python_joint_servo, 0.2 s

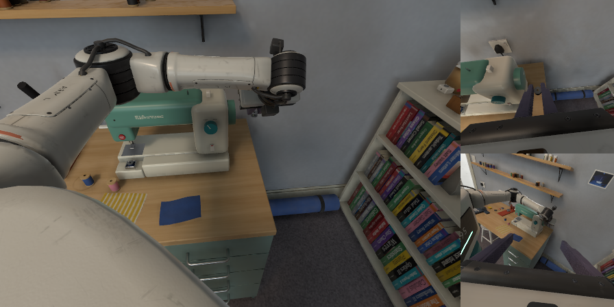R joints 62 36 -6 137 -81 91 13, 334 -65 482, 32 84 -43, 95 -31 9, 128. L joints 88 43 -89 97 -137 98 98, 608 346 238, 48 53 -70, 74 -67 0, 19. Torso joints 348. Camera 134 52 582, 57 46 -68, 63 -78 0
right.servo_j([1.077, 0.621, -0.105, 2.386, -1.411, 1.591, 0.225])
right.gripper.move(0.128)
left.servo_j([1.529, 0.756, -1.553, 1.687, -2.383, 1.703, 1.716])
left.gripper.move(0.019)
torso.move(0.348)

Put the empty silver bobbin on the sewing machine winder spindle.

right.servo_j([1.078, 0.621, -0.106, 2.387, -1.412, 1.591, 0.226])
left.servo_j([1.588, 0.842, -1.508, 1.819, -2.328, 1.779, 1.683])
left.gripper.move(0.000)
